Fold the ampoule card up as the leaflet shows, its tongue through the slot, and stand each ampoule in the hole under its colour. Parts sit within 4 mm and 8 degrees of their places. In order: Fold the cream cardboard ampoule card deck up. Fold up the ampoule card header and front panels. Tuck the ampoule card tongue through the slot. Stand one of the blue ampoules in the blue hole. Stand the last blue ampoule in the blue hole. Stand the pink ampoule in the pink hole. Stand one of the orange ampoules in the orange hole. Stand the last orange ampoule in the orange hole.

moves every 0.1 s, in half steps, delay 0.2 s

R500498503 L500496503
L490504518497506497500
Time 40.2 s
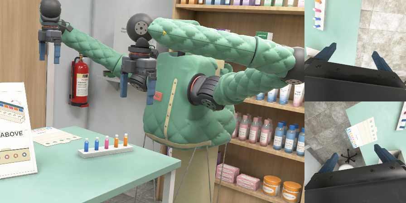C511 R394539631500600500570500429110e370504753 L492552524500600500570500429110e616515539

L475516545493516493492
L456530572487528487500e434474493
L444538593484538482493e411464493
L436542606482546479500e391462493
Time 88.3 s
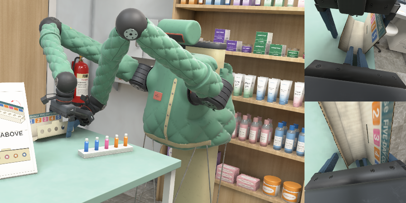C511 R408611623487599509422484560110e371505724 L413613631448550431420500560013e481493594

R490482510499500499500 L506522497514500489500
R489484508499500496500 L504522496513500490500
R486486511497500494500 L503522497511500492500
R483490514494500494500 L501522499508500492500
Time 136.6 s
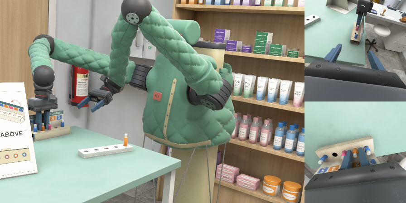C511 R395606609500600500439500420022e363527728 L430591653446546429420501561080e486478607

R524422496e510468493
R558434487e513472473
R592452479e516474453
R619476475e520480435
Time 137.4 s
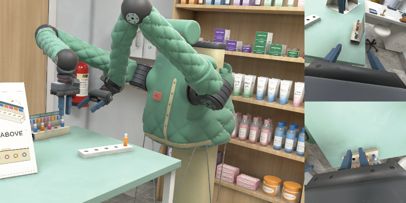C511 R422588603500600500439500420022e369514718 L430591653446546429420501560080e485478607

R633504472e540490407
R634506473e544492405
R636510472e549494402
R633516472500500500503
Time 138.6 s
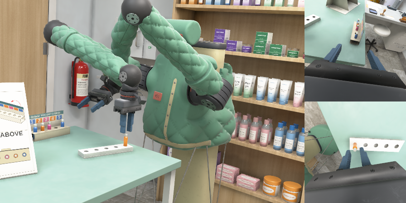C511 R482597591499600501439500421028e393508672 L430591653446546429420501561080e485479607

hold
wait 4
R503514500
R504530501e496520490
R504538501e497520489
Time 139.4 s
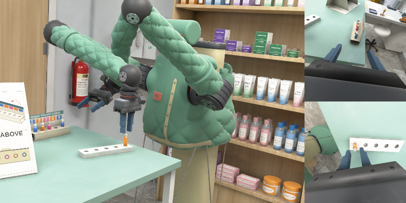C511 R482597591500600500439500420028e393508672 L430591653446545429420501561080e485478607

R504532501e496522490
R503520500
R503510500
hold
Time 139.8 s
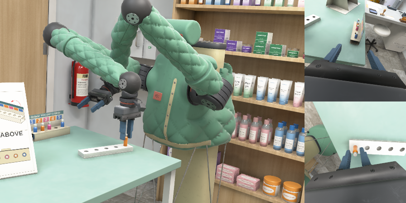C511 R482604591500600501439500420028e393511670 L430591653446546429420501561080e485478607

hold
R501498501500500500482
hold
hold
hold
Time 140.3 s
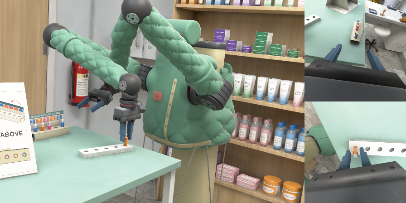C511 R482605591500600501439500420028e393512669 L430591653446545429420501561080e485478607

hold
hold
hold
hold
hold
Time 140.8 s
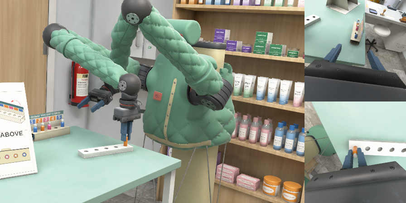C511 R482605591500600501439500420014e393512669 L430591653446545429420501561080e485478607

R503498500500500500496
R503498500500500500505
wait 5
R503476500
R501452501
R493432504
R479428510
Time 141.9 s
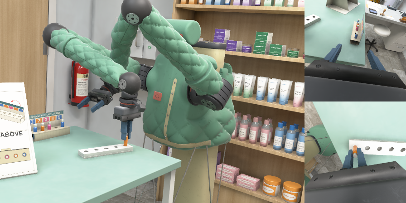C511 R482602591500600501439500420014e393511670 L430591653446546429420501561080e485478607

R445440524e468484561
R415458537e448496583
R394478547e438510596
R384488551e438518602
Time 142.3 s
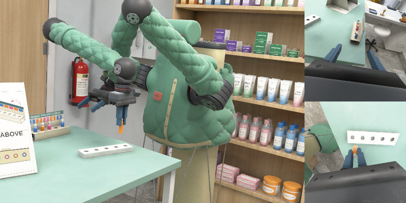C511 R474590594500600500439500420014e390506678 L430591653446545429420501561080e485478607

R381494551
R384496551
R383498550e452530602
R384500548e458528602
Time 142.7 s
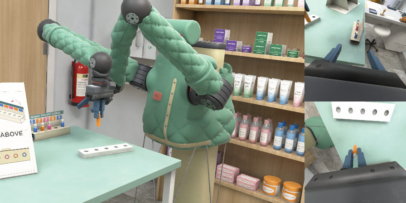C511 R449588605500600500440500420014e377508700 L429591653446545429420501561080e485478607

R381504551e463532602
R383510552e466538599
R390518548e472542588
R404526542e476542575
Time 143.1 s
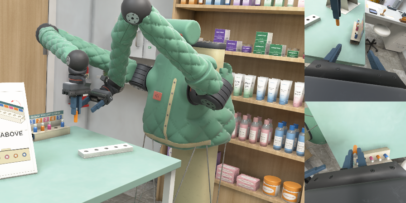C511 R424589615500600500440500420014e368513722 L430591653446545429420501561080e485478607

R432534528e483540545
R466534514e489528520
R489522506
R499506501
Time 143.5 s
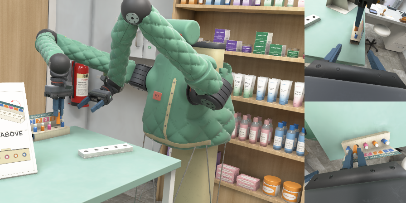C511 R407595623500600500439501420014e364520738 L430591653446545429420501560080e485478607

hold
hold
hold
hold
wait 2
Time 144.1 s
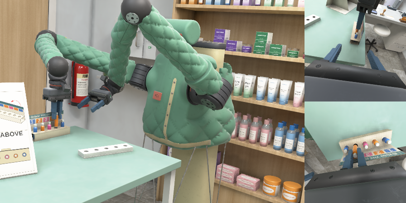C511 R405597623500600501439500420014e363521739 L430591653446545429420501561080e485478607

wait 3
R503500500
R501504499
R501506499
R501508499
R503510500
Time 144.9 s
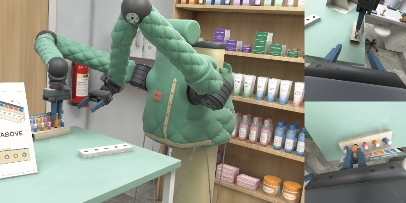C511 R405598623500600501439500420014e363522739 L430591653446545429420501561080e485478607

R503510500
R503508500
R503508500
R503510500
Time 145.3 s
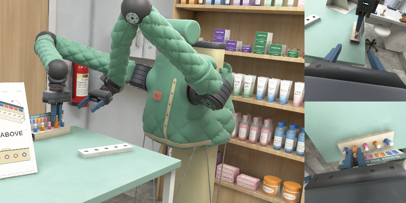C511 R405600623500600501439500420014e363523738 L430591653446546429420501561080e485478607

R503510500
R503508500
R503508500
R503510500
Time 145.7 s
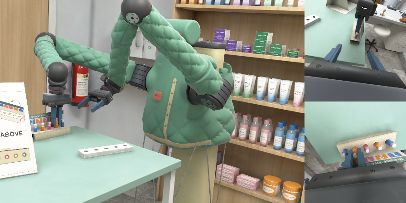C511 R405603623500600501439500420014e362524738 L430591653446546429420501561080e485478607

R501510501
R501508501499500501510
R503504500499500501508
R503500500500500500500
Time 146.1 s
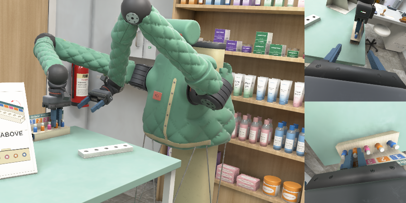C511 R405606623500600500439500420014e362525738 L430591653446546429420501561080e485478607

hold
hold
hold
R503476500
R504452501500500500520e506482503
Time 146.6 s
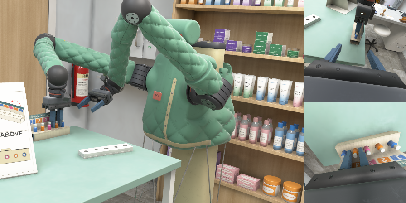C511 R405606623500600500439500420022e362526738 L430591653446546429420501561080e485478607

R507426504e508470508
R513412507500500500540e508468514
R523406517500500500540e510468518
R530408527501500501534e510468521
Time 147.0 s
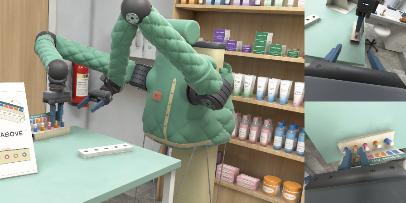C511 R406598623500600500439500420034e363522739 L430591653446546429420501561080e485478607

R533422530e508474520
R528440525500500500500e506482520
R518466516
hold
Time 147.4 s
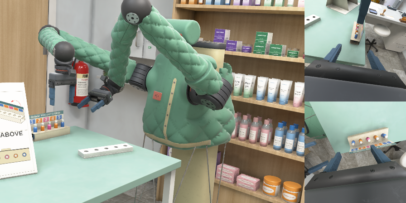C511 R411580628499600500440500420090e366514744 L430591653446545429420501561080e485478607

hold
hold
hold
hold
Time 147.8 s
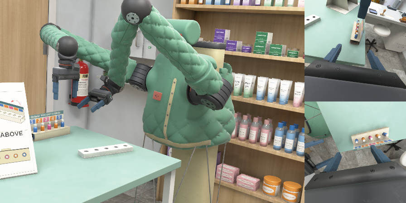C511 R413576630500600500439500420090e366512746 L430591653446546429420501560080e485478607

R503496500
hold
hold
hold
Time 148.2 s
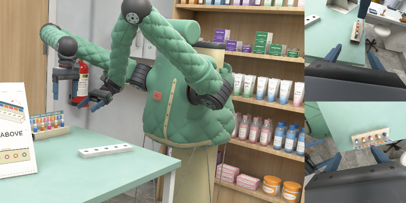C511 R413576630500600500439500420090e366512746 L430591653446545429420501561080e485478607

hold
hold
hold
hold
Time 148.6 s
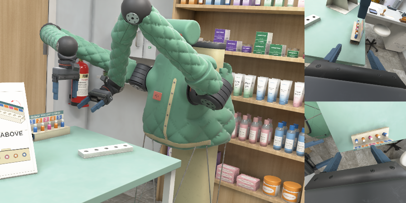C511 R413576630500600500439500420090e366512746 L430591653446545429420501561080e485478607

done
